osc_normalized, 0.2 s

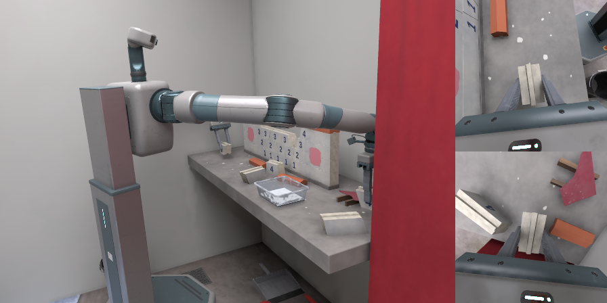R 482 -818 94, 0 0 -100, 99 -10 0, 49. L 712 251 77, -11 -39 -91, -97 26 0, 49. Base. Camera -653 -1378 592, 63 74 -25, 75 -66 -6

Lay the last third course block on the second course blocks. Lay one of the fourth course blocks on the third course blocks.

[0.089, 0.325, 0.106, -0.003, -0.002, -0.030, 0.39, 0.009, -0.326, 0.083, -0.010, 0.002, 0.089, 0.39, 0.000, 0.000, 0.000]
